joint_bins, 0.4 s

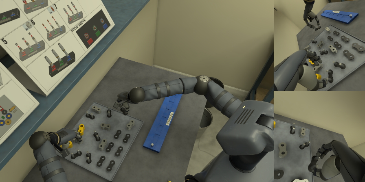R joints 90 4 -91 73 54 -78 76, 637 67 116, 1 0 -100, 100 -5 1, 34, tips 15 22 125, 24 70 125, 6 71 125, -10 41 61, -21 40 55. L joints 62 57 -42 71 100 -89 -58, 572 393 132, 0 0 -100, -39 92 0, 47, tips 15 -16 124, 24 -78 125, 6 -78 125, -10 -40 66, -21 -39 59. Torso joints 677. Base. Camera 0 452 1056, 55 -40 -74, -59 -81 1

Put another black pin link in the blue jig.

140 139 138 135 135 106 135 49 128 129 128 128 127 127 128 128 128 127 128 127 128 128 127 150 86 113 47 117 84 22 126 128 128 128 128 128 128 128 128 128 128 128 128 128 128 128 128 128 128 128
